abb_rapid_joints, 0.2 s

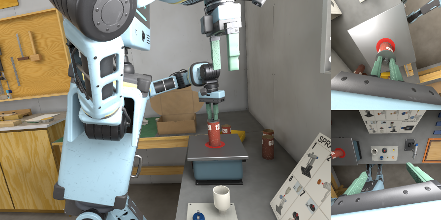R joints 7 134 46 102 -41 102 -140, 357 -298 514, 0 0 -100, 0 -100 0, 110. L joints 115 32 -83 110 98 -98 -60, 427 112 271, 0 0 -100, -66 75 0, 22. Torso joints 463. Base. Camera 194 -794 531, 2 98 -21, 99 -5 -12
T_ROB_R: MoveAbsJ [6.6,134.1,46.0,101.7,-41.3,101.6,-139.5], vmax, fine, tool0;
T_ROB_R: g_MoveTo 110.0;
T_ROB_L: MoveAbsJ [115.0,32.1,-82.9,110.1,98.2,-98.0,-59.5], vmax, fine, tool0;
T_ROB_L: g_MoveTo 21.8;
Set_torso [462.5];
Set_base [0.0,0.0,0.0];

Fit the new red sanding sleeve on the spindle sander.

T_ROB_R: MoveAbsJ [6.4,134.1,45.9,101.7,-41.4,101.5,-139.5], vmax, fine, tool0;
T_ROB_L: MoveAbsJ [115.9,32.2,-84.3,110.1,98.6,-96.8,-30.7], vmax, fine, tool0;
Set_base [-0.2,-0.1,0.0];
